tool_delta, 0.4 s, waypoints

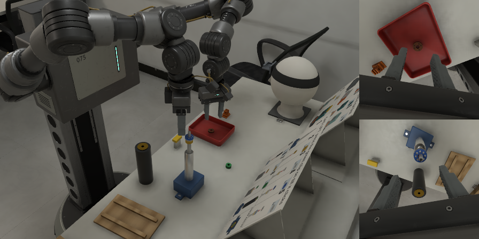R -1 592 766, 0 100 -1, 0 -1 -100, 68. L 120 761 1032, 0 100 -1, -97 0 -24, 42. Base. Camera 856, -1 60 80, 100 1 0

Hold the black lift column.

R377472569501500463500 L587505464500499500500 B500500500
